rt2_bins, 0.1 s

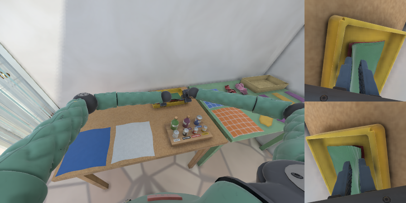R 814 -462 54, 63 -1 -78, -78 0 -63, 14. L 814 -240 53, 63 0 -78, 78 -1 63, 14. Base. Head -12 42. Camera 146 -25 694, 72 -15 -68, -21 -98 0

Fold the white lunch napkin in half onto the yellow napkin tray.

0 124 128 134 128 128 128 223 123 128 134 128 128 128 223 128 128 128 128 128
